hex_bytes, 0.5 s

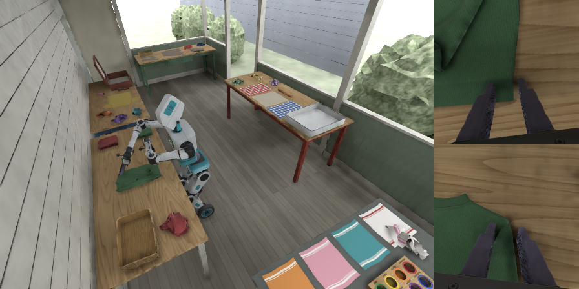R -1016 1480 1409, -47 81 -34, -44 12 89, 33. L -721 1485 1550, 3 100 -6, -45 6 89, 34. Base. Camera 1506, -3 64 77, 100 5 0

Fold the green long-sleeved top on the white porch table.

7AB7F585D80C80A7EAD297E47CF86B800800800CD28007FF7FE
